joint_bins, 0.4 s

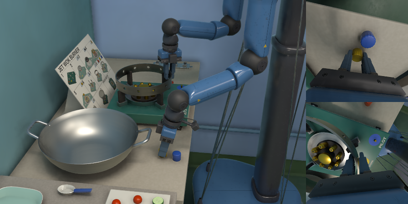R joints -29 -4 109 0 -103 -81, 372 -56 145, 3 1 -100, -94 -34 -3, 18. L joints 26 -7 89 8 -70 -36, 404 338 24, 24 -4 -97, 15 99 0, 30. Torso joints 785. Base. Camera 409 1467 866, 2 -87 -49, -100 -1 -2

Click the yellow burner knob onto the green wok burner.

130 131 137 128 113 127 121 125 124 142 127 118 132 1 128 128 128 128
